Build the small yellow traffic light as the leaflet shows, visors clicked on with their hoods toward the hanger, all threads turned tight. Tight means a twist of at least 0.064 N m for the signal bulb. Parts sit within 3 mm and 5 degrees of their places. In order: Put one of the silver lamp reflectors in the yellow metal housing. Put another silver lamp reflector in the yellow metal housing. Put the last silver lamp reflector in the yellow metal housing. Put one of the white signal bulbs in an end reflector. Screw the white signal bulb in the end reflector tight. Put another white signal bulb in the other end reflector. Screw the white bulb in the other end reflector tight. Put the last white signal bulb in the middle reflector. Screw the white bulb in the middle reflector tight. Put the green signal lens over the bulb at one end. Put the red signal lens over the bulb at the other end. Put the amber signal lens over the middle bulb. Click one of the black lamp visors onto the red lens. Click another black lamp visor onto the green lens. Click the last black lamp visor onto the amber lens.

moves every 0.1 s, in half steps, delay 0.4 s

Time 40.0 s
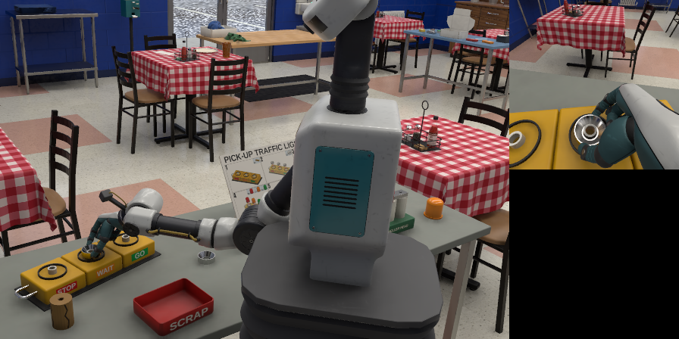C522 R397697587449582474455500589029t515515624i514574625m506545563r490543555l478542551e507656544

Rt500508499i501492499
Rt500501500i500499500
Rt500498500i500502500
Rt500496500i500504500
Rt500490500i500509500m500499502r500499502l500499501
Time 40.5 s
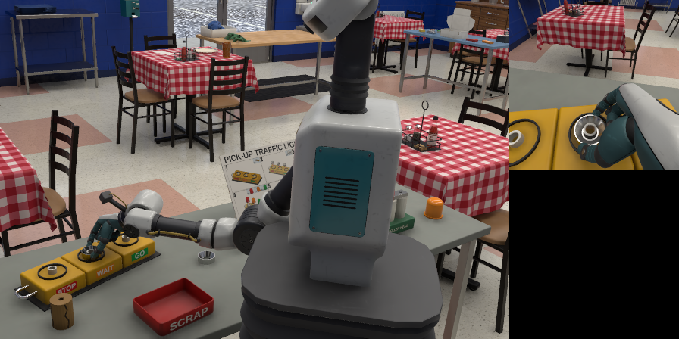C522 R397697587449582474455500589029t515515624i514574625m506545563r490543555l478542551e507656544

Rt500486500i501514500m500499506r500498504l500498504
R502496498t500487500i501515500m500498507r500498507l501497504
Rt500497500i501506500m500499507l501498505
Rt500502500i500499500m500500506l501500503
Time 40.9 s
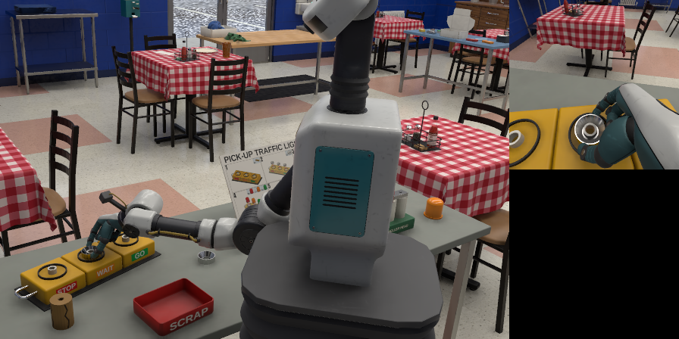C522 R397697587449582474455500589031t516515624i514578625m506545563r490543556l478542551e507656544

Rr500500502l500500503
Rr500500502l500500503
Rr500500502l500500502
Rr500500502l501500502
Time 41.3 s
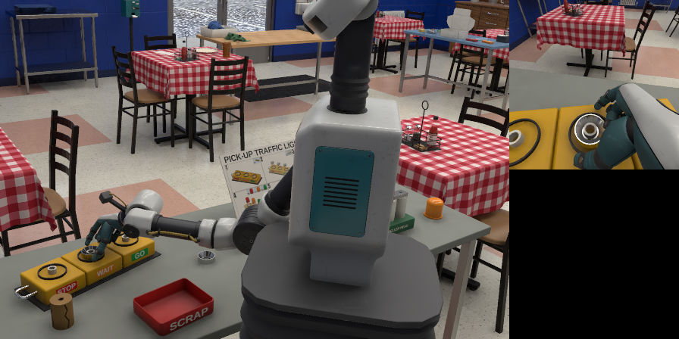C522 R397697586449582474455500589050t515502624i515591625m506543571r490541562l478539556e507656544

hold
R502486498
R502464498r500500501
R514446500500504500500
R543440507500510500500
R578458515500518500500
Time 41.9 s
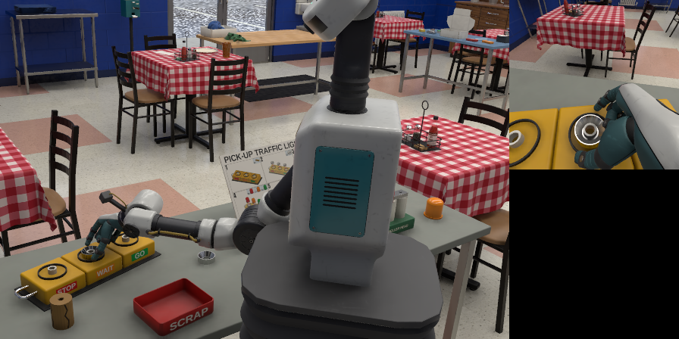C522 R397697587449582474455500589046t515505624i515589625m506543574r490541565l479539559e507656544

R605484524500524500500
R620506527500528500500
R624512528500530500500
R624510528500530500500
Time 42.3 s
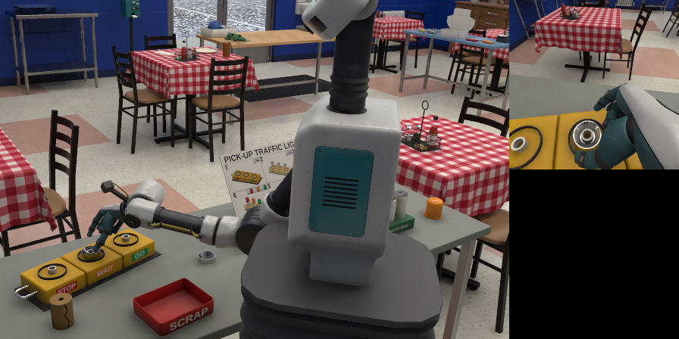C522 R403688588448582477459500591046t515505624i515589625m506543574r490541566l479539560e514659545

R624508528500530500500
R624506528500530500500
R624506530500530500500
R620510529500530498500
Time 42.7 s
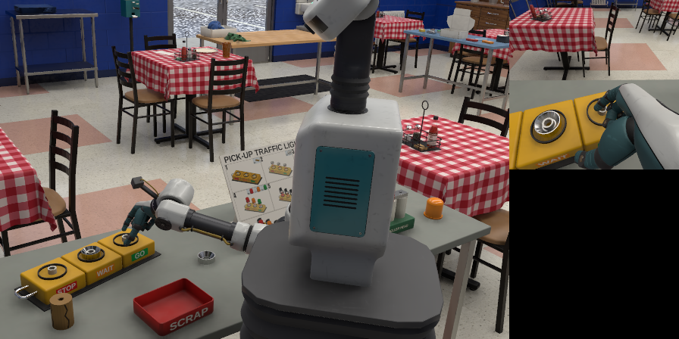C522 R423688593444582486475500597046t515505624i515589625m506543574r490541566l479539560e530664546

R612520526500528498500
R597526521500524500500
R580526517500520500500
R560520513500514500500
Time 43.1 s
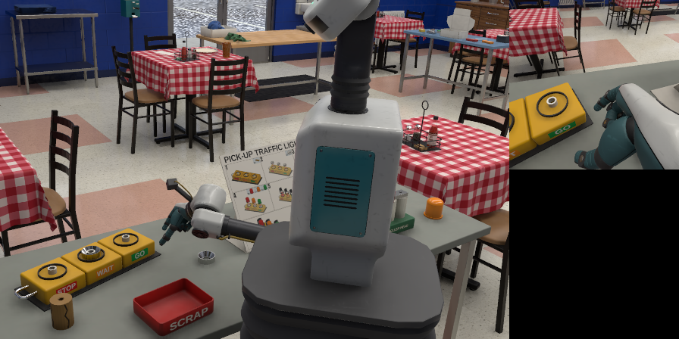C522 R451690600442582499498500600046t515505624i515589625m506543574r490541566l479539560e558663552

R539514510500510498500
R523508506502506498500
R510504501
R504502500500502500500
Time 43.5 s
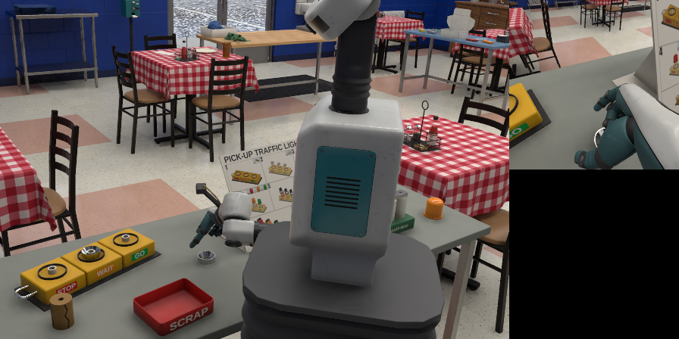C522 R470695605443582508514500599046t515505624i515589625m506543574r490541566l479539560e573658556

hold
R498498498
hold
hold
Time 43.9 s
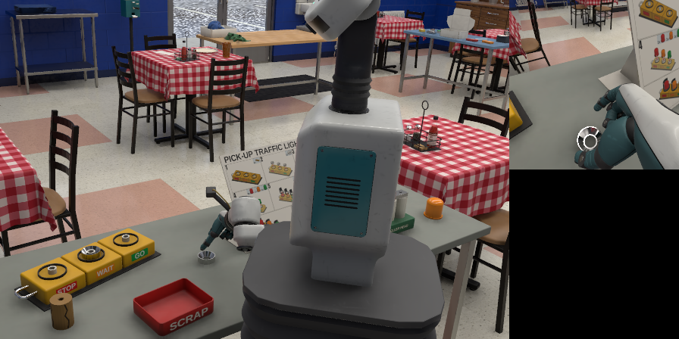C522 R475697606444582510518500598046t515505624i515589625m506543574r490541566l479539560e576656557

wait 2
R496498498
R494500499
hold
R498498498
hold
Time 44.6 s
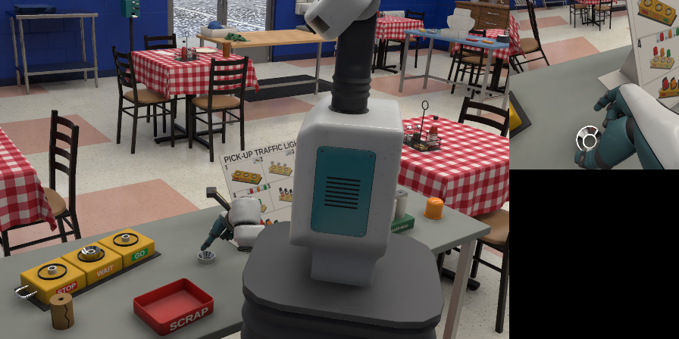C522 R475697606443582511518500598046t515505624i515589625m506543574r490541566l479539560e575656557

hold
R498512500
R498528500
R498542500
R498546498
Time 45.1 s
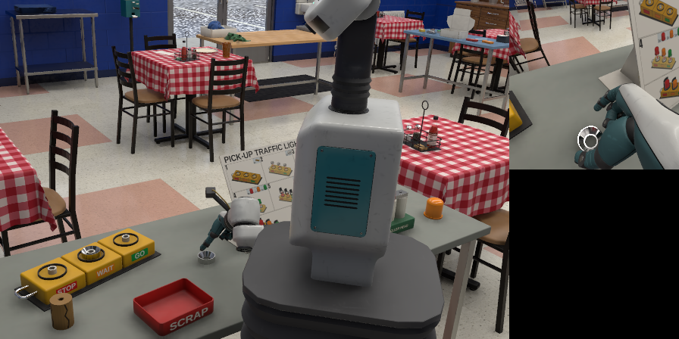C522 R475697606443582510518500598046t515505624i515589625m506543574r490541566l479539560e575657556

R498542498
R498532498
R498518498
hold
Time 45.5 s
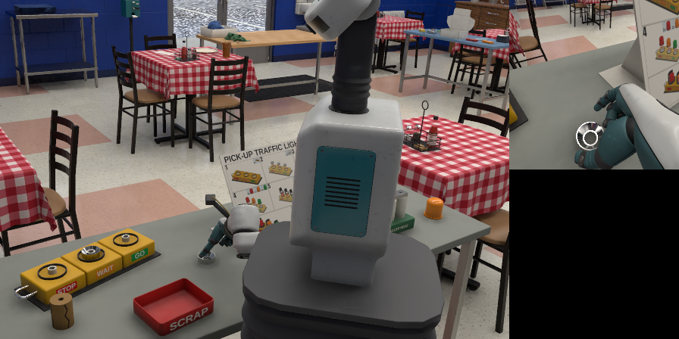C522 R475705606444582510518500598046t515505624i515589625m506543574r490541566l479539560e573658553

hold
hold
Rt500512500i500488500
hold
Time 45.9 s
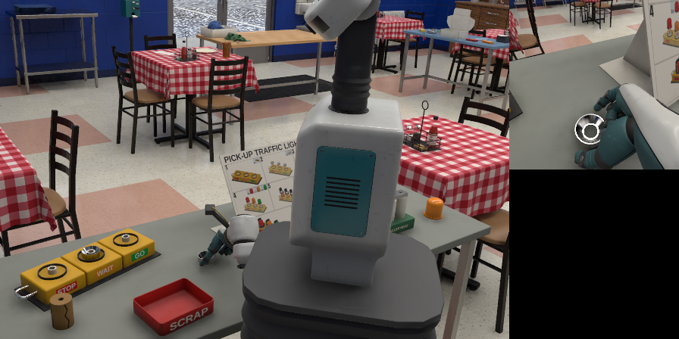C522 R474710606443582511518500598046t515505624i515589625m506543574r490541566l479539560e572659552

Rt500511500i500489500
Rt500509500i500495500
Rt499498500i500499500
Rt500502499i501493499m500500499r500500499l500500499
Rt500507499i501487498m500500497r500500497l500500497
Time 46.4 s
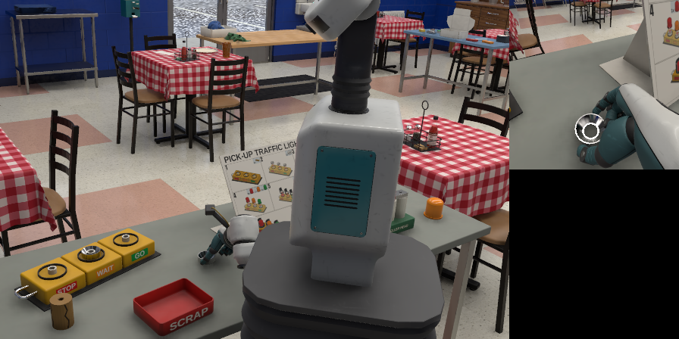C522 R474710606443582510518500598030t515515624i515578626m506543574r490541566l479539560e572659552

Rt501513498i501486498
R500484498t501514498m500500497r500500497l501500497
R500458498t501517498i501486498m500500497r500500497l501501497
R483434494500496500500m500500497
R458418481500492500500m500500497r500500497l500500498
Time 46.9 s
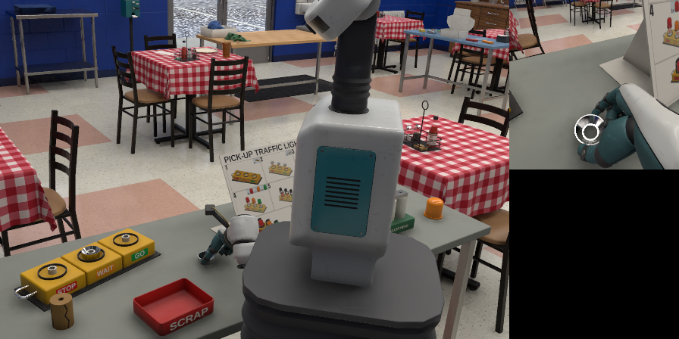C522 R474710606443582510518500598030t515515624i515575625m506543573r490541565l479539559e572659552

R428414468500486500500m500500497r500501497l500500498
R407422456500482498500
R394436451500480498500i503484497m500500497r500501497l500501498
R386448448500478500500
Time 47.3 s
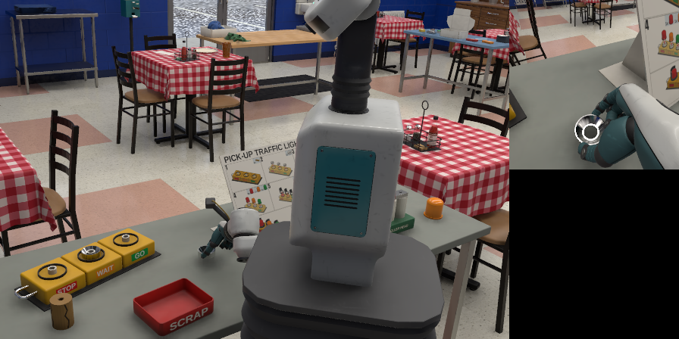C522 R473701606443582509517500599028t515516624i514575626m506543568r490541561l479540555e572659554

R383466447500478500500
R381482447502476502500m500501498r500501499l500501499
R379492445500476502500
R379496445500476500500
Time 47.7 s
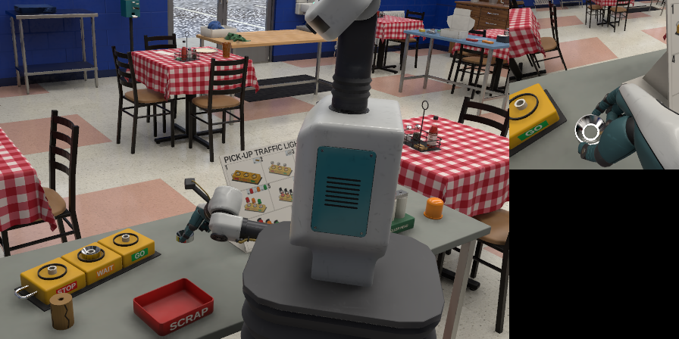C522 R457688598443582503506500600028t515517624i514575626m506543566r490541558l479540553e558664549

R379496443500476500500
R381498443500476500500
R381500443500476502500
R381502445500476502500
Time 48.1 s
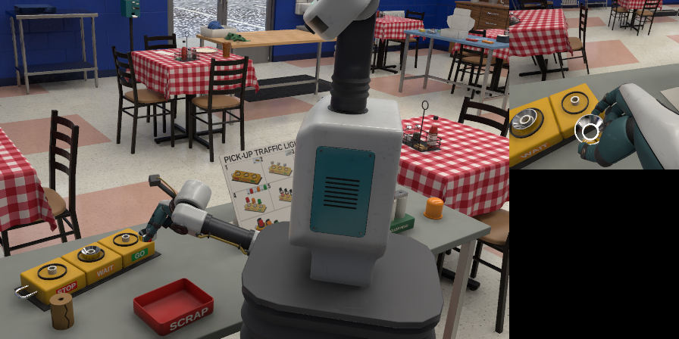C522 R433684588443582494490500600028t515516625i516575626m506544563r490542557l478541551e535666538

R383504447500476502500
R386506448500478500500
R404512454500482500500
R424516464500484500500
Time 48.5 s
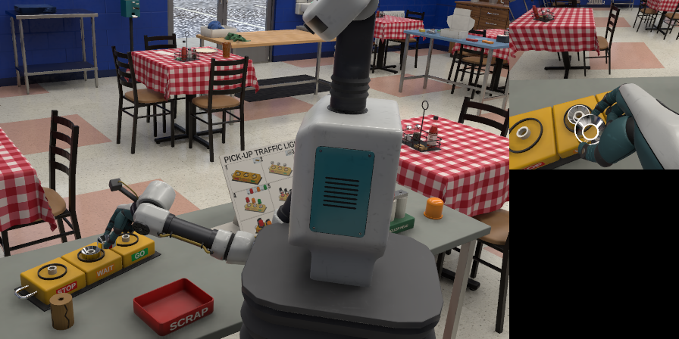C522 R405684575445582484471500596028t515516625i516575626m506544563r490542557l478542551e510659531

R453522475500490502500
R481526488
R500524498
R504510502500500500500
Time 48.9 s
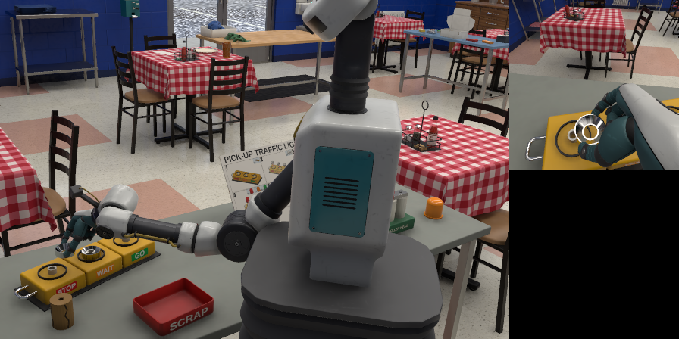C522 R383686565449582476458500591028t515516625i516575626m506544563r490542557l478542551e494649530

R502502500t502515497i501485497m500501500r499501499
hold
hold
hold
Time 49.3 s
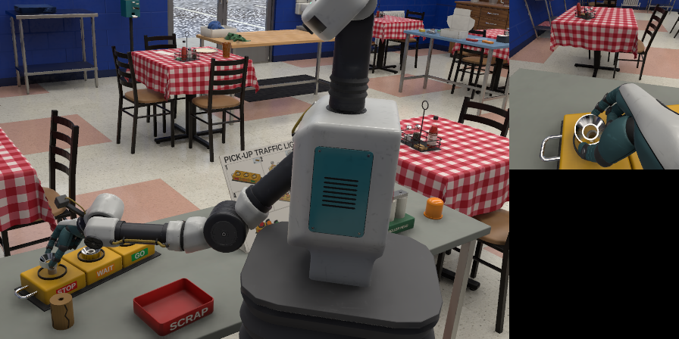C522 R378691563449582474455500589028t515516625i516575626m506544563r490542557l478542551e491646530

hold
R504496500
R506496499
hold
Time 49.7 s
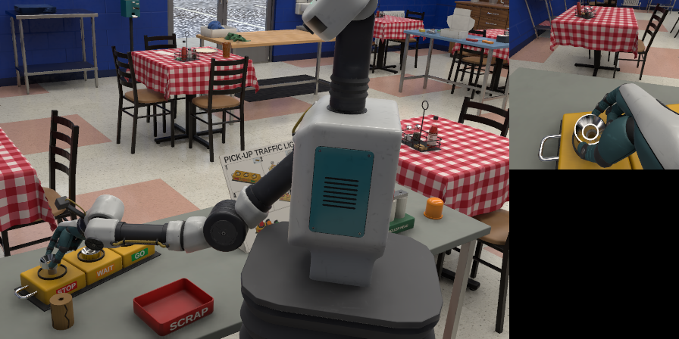C522 R378692563449582474454500589029t516516624i515575625m506545563r489543556l478542551e491646530

R504496498
hold
hold
R502498498
R502502498
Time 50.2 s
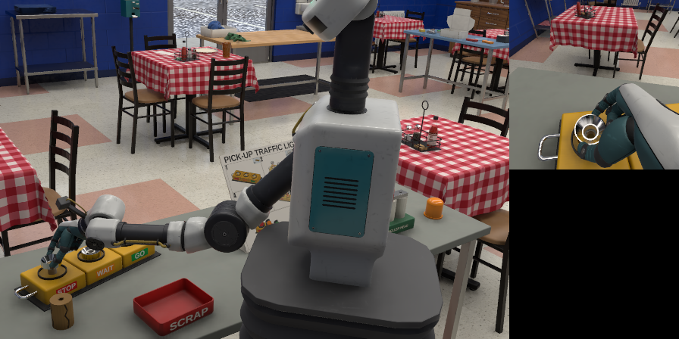C522 R379692563449582474454500589029t516516624i515575625m506545563r489543556l478542551e491647530

R502506500
R502508500
R502508498
R502508498t500515498
R502508498
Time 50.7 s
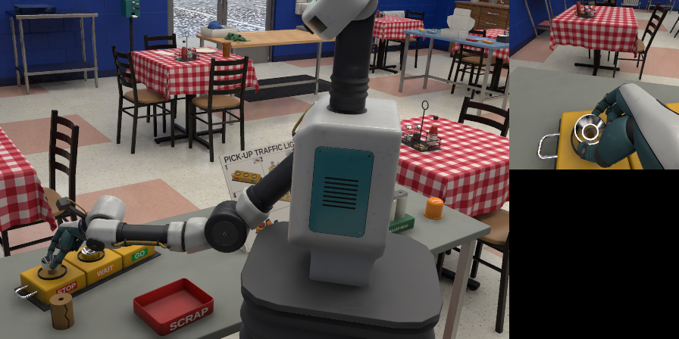C522 R379692563449582474454500589029t516516624i515575625m506545563r489543556l478542551e492647530

R502508498
R502508498
R502508498
R502508498
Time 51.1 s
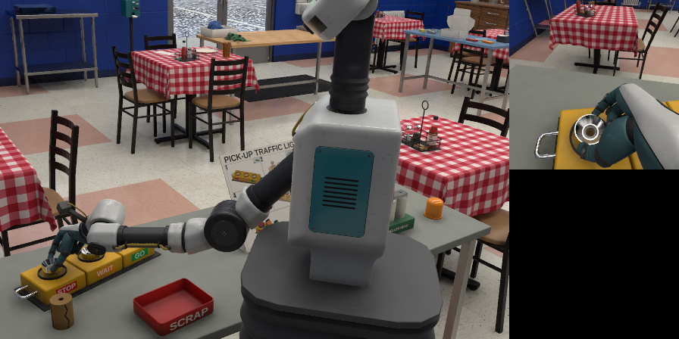C522 R379695564449582474454500589029t516516624i515575625m506545563r489543556l478542551e491646531

hold
hold
hold
Rt500509499i501491499
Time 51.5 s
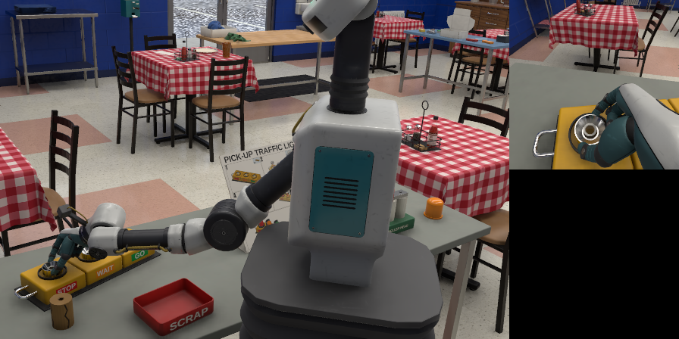C522 R379698564449582474454500589029t516516624i515575625m506545563r489543556l478542551e491646531

Rt500502500i500498500
Rt500498500i500502500
Rt500496500i500504500
Rt500492500i500508500m500499502r500499501l500499501
Rt499486500i500514500m500499505r500500503l500500503
Rt498485499i500516499m500500506r500499504l500499504
Rt499494500i500517499m500500506r501497504l501497504
Rt499501500i500517498m500500506r500498506l501498505
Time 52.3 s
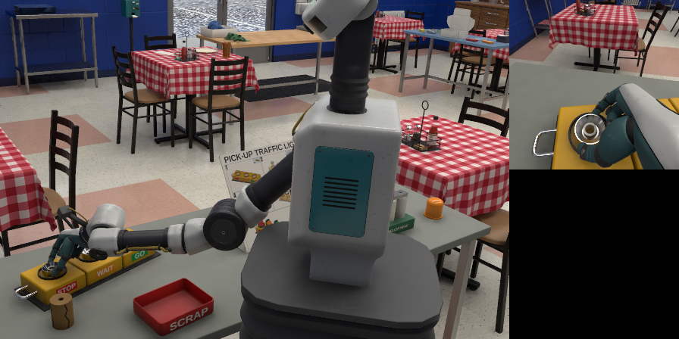C522 R379698564449582474454500589031t516515624i515577626m506545563r489543556l478542551e491646531

Rt500504500i500503499m500499505
Rt500503500i500495500r500500504
Ri500493501l501500502
R504494496m500500501r500500502
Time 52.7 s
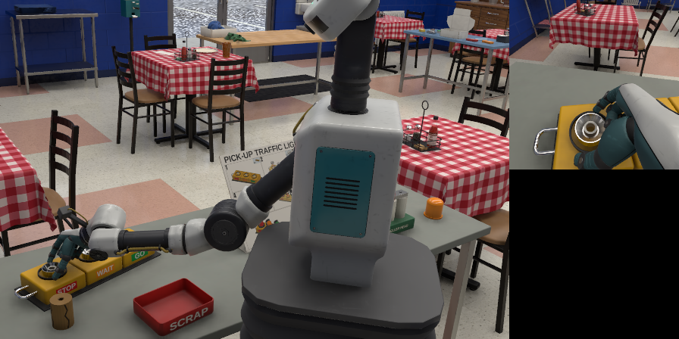C522 R379698563449582474454500589052t515502624i515593625m506545570r490541561l478539556e491646531

Rr500500501
R502486498
R502464498
R510440501
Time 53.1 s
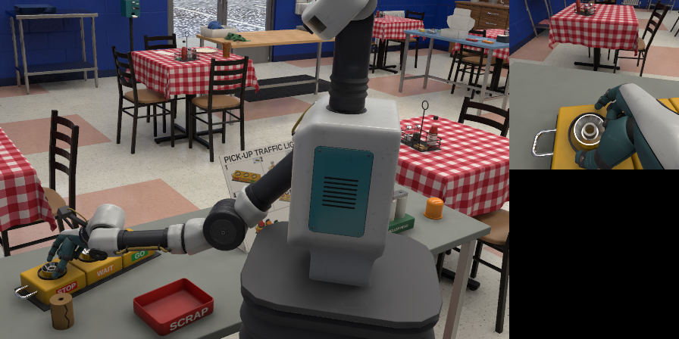C522 R379698564449582474454500589047t515505624i515590625m506544574r490540565l479539559e491646531

R531422509500502500500
R558418518
R588426528500502500500
R607438536500504500500
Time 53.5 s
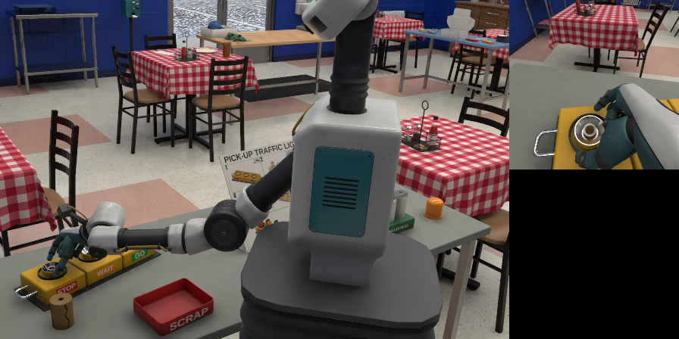C522 R379694564449582474455500589046t515505624i515588625m506544574r490540566l479539560e492647531

R615446539500504500500
R615444539500504500500
R613446538500504500500
R611446536500504498500
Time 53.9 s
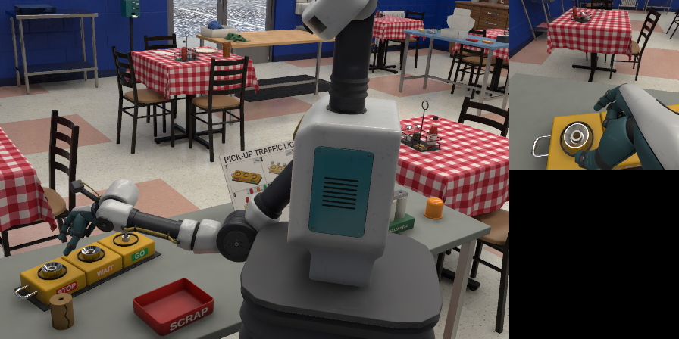C522 R389680567449582475456500590046t515505624i515588625m506544574r490540566l479539560e500653530

R602452533500504498500
R588456528
R567466523502502500500
R548474517
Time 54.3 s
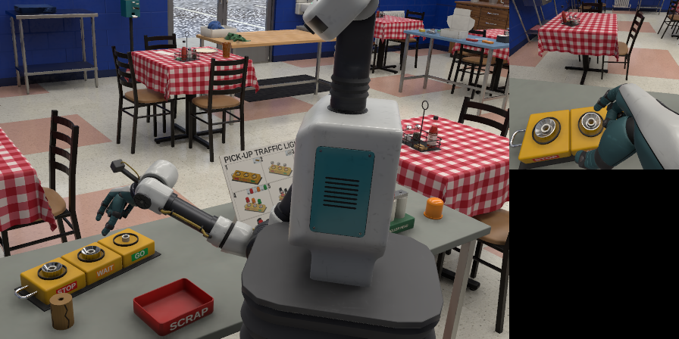C522 R412670575447582476459500591046t515505624i515588625m506544574r490540566l479539560e517662535

R525486507
hold
hold
hold
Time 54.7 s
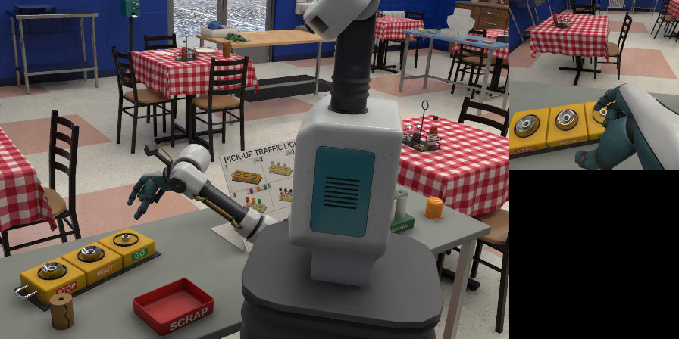C522 R431661581447582478461500592046t515505624i515588625m506544574r490540566l479539560e533664548

hold
hold
R498498498
hold
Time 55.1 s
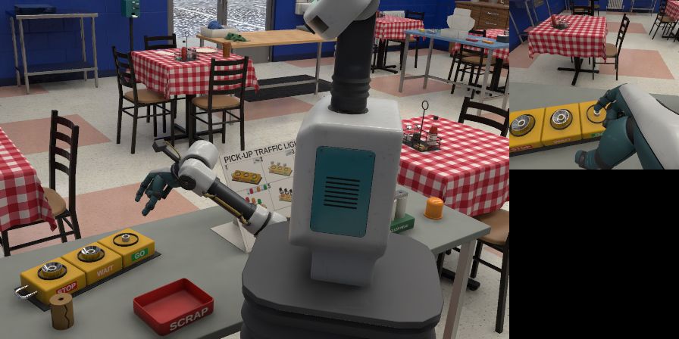C522 R433660582447582478461500592046t515505624i515588625m506544574r490540566l479539560e534664549

hold
hold
hold
B497498499
B493494498
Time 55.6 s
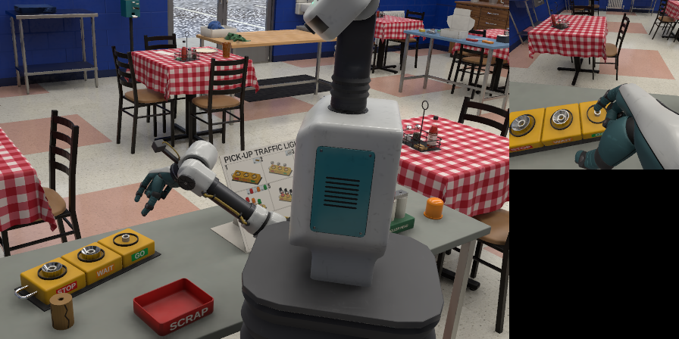C522 R433660582447582478461500592046t515505624i515588625m506544574r490540566l479539560e534664549

B489489497
B485485495
B480482494
B477479493
B473476492
